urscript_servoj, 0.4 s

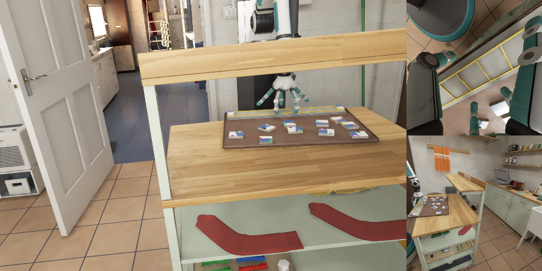R joints -6 35 128 0 17 6, 448 45 40, 0 0 -100, 100 0 0, 118, tips 0 -66 147, 113 -37 129, 40 55 147, -39 54 146, -112 -36 130. Torso joints 733. Base. Camera 1837 -216 496, -92 -8 -38, -5 99 -9
servoj([-0.1125, 0.6083, 2.2389, 0.0052, 0.2906, 0.1087])
rq_move(65)
set_thumb([0.000, -0.066, 0.147])
set_index([0.113, -0.037, 0.129])
set_middle([0.040, 0.055, 0.147])
set_ring([-0.039, 0.054, 0.146])
set_little([-0.112, -0.036, 0.130])
set_torso([0.733])
set_base([0.000, 0.000, 0.0000])

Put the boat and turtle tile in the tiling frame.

servoj([-0.0639, 0.6075, 2.1335, -0.0012, 0.3983, 0.2897])
rq_move(110)
set_thumb([0.000, -0.058, 0.147])
set_middle([0.029, 0.041, 0.147])
set_ring([-0.028, 0.040, 0.146])
set_little([-0.113, -0.037, 0.129])
